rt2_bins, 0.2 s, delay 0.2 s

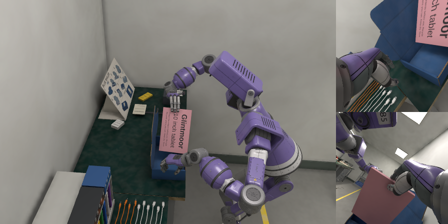R 457 -96 1072, -14 84 -53, -9 53 85, 4, tips 18 40 122, 21 60 126, 4 57 125, -12 55 121. L 463 228 936, 16 -7 -98, -90 39 -18, 36, tips 15 -21 125, 21 -73 125, 4 -73 125, -12 -73 122. Base. Camera 452 1322 2065, 3 -82 -58, -100 -7 4

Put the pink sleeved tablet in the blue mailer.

0 135 150 118 129 126 137 255 128 128 128 128 128 128 128 128 128 128 128 128 128 128 128 128 128 128 22 128 137 128 128 120 128 128 119 128 128 118 128 128 128 128
